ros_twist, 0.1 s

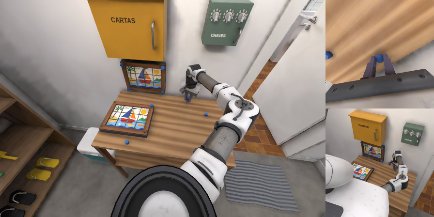R 853 -161 37, 2 -1 -100, 52 85 0, 21. Base. Camera 248 1 639, 65 1 -76, 2 -100 0

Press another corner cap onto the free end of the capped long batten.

twist: {linear: {x: -0.167, y: 0.281, z: 0.102}, angular: {x: -0.01, y: 0.03, z: 0.00}}
gripper: {position: 0.000}
cmd_vel: {linear: {x: 0.000, y: 0.000}, angular: {z: 0.00}}
